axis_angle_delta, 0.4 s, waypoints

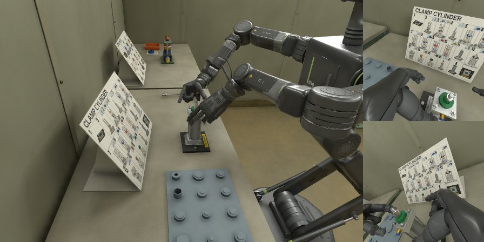R 544 -116 157, 0 94 -34, 100 0 0, 72, tips 15 -12 123, 15 105 124, 6 44 74, -10 40 66, -21 39 59. L 532 20 168, 21 -56 -80, -79 -58 20, 88, tips 15 4 125, 23 -99 125, 6 -99 125, -10 -40 66, -22 -39 59. Base. Camera 682 778 614, -9 -85 -53, -100 9 2

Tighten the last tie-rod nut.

right position: 0.0 0.0 0.0; rotation: -0.94 -0.28 0.21 0.5; gripper: 7.1; thumb: 0.0 0.0 0.0; index: 0.0 0.0 0.0; middle: 0.1 0.0 0.0; ring: 0.0 0.1 -0.1; little: 0.0 0.0 0.0
left position: 0.5 0.7 -0.9; rotation: -0.62 -0.46 -0.64 18.8; gripper: 7.5; thumb: 0.0 -0.5 0.0; index: 0.0 0.4 0.1; middle: 0.0 0.5 0.0; ring: 0.0 0.0 -0.1; little: 0.0 0.0 -0.1
base: 0.1 0.0 0.0
